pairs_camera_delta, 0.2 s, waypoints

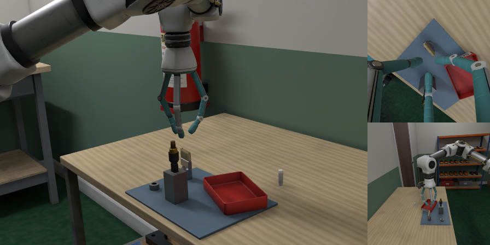R -2 19 1127, 5 96 29, 78 14 -62, 27, tips 0 -19 199, 18 10 199, -18 10 199. Base. Camera 476, -5 -96 -28

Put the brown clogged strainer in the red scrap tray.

position x=-12 y=-14 z=-57 rotation rx=-0.2 ry=-0.1 rz=+0.1 grip=+1 thumb thumb_x=+0 thumb_y=+1 thumb_z=+0 index index_x=-1 index_y=+0 index_z=+0 middle middle_x=+1 middle_y=+0 middle_z=+0 | base forward=+0 left=+0 turn_left=+0.0
